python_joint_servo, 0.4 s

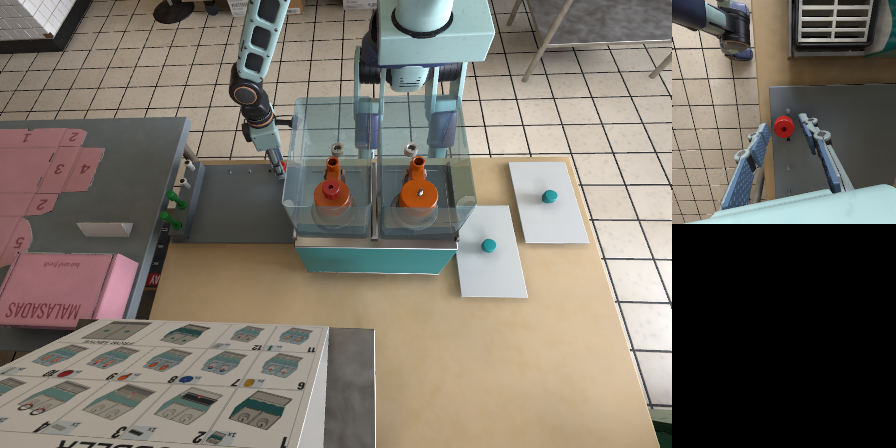R joints 37 51 -22 107 38 30 -9, 305 -382 36, 1 0 -100, 97 24 1, 52. Torso joints 349. Base. Camera 827 -144 780, -41 -8 -91, -4 100 -7
arm.servo_j([0.637, 0.884, -0.392, 1.868, 0.655, 0.518, -0.156])
arm.gripper.move(0.052)
torso.move(0.349)
base.move(0.000, 0.000, 0.000)

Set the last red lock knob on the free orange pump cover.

arm.servo_j([0.639, 0.884, -0.390, 1.869, 0.656, 0.515, -0.158])
arm.gripper.move(0.012)
